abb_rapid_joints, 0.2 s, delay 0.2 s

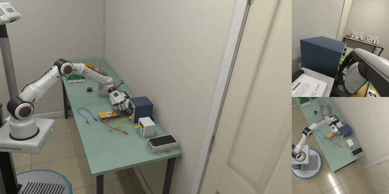R joints -49 50 73 -86 90 122, 677 374 40, 46 -7 -89, 36 -90 25, 0, tips 24 52 155, 26 79 157, 9 64 89, -14 61 79, -30 54 77. Torso joints 459. Base. Camera 762 -1201 962, 3 90 -44, 100 1 9
MoveAbsJ [-49.1,50.4,73.1,-85.5,89.8,122.3], vmax, fine, tool0;
g_MoveTo 0.0;
Set_thumb [23.8,51.6,154.6];
Set_index [26.0,79.4,156.7];
Set_middle [9.4,63.8,88.6];
Set_ring [-14.2,60.8,79.2];
Set_little [-30.3,53.9,76.6];
Set_torso [459.3];
Set_base [0.0,0.0,0.0];

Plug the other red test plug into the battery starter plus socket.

MoveAbsJ [-49.1,50.5,73.0,-85.5,89.9,122.2], vmax, fine, tool0;
g_MoveTo 4.8;
Set_thumb [23.7,47.6,154.6];
Set_index [25.0,85.4,156.7];
Set_middle [9.4,62.8,96.6];
Set_ring [-14.3,59.8,81.2];
Set_little [-30.3,54.9,80.6];
Set_base [-0.1,-0.1,0.0];
